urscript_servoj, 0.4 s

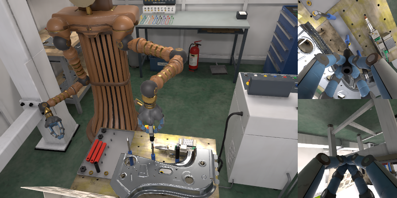R joints 12 -22 20 112 61 -79 -115, 467 -279 -6, 58 58 -58, -7 74 67, 6, tips 0 -14 178, 11 -2 179, 1 11 178, -11 -1 179. L joints 63 90 -85 88 90 -95 30, 711 490 375, 0 0 -100, -99 -10 0, 18, tips 0 17 178, 18 -1 178, 0 -20 179, -19 0 179. Torso joints 240. Base. Camera 1513 615 1233, -78 -12 -62, -12 99 -5
servoj([0.2162, -0.3842, 0.3483, 1.9587, 1.0694, -1.3803, -2.0150]) # right
rq_move(247) # right
set_thumb([0.000, -0.014, 0.178]) # right
set_index([0.011, -0.002, 0.179]) # right
set_middle([0.001, 0.011, 0.178]) # right
set_ring([-0.011, -0.001, 0.179]) # right
servoj([1.1063, 1.5696, -1.4756, 1.5366, 1.5668, -1.6647, 0.5311]) # left
rq_move(232) # left
set_thumb([0.000, 0.017, 0.178]) # left
set_index([0.018, -0.001, 0.178]) # left
set_middle([0.000, -0.020, 0.179]) # left
set_ring([-0.019, 0.000, 0.179]) # left
set_torso([0.240])
set_base([0.000, 0.000, 0.0000])

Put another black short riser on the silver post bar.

rq_move(255) # right
set_thumb([0.000, -0.011, 0.177]) # right
set_index([0.007, -0.003, 0.177]) # right
set_middle([0.001, 0.008, 0.176]) # right
set_ring([-0.006, 0.000, 0.177]) # right
servoj([1.1069, 1.5539, -1.4844, 1.5376, 1.5514, -1.6549, 0.5301]) # left
rq_move(252) # left
set_thumb([0.000, 0.006, 0.172]) # left
set_index([0.002, 0.000, 0.169]) # left
set_middle([0.001, -0.002, 0.169]) # left
set_ring([-0.002, -0.001, 0.169]) # left
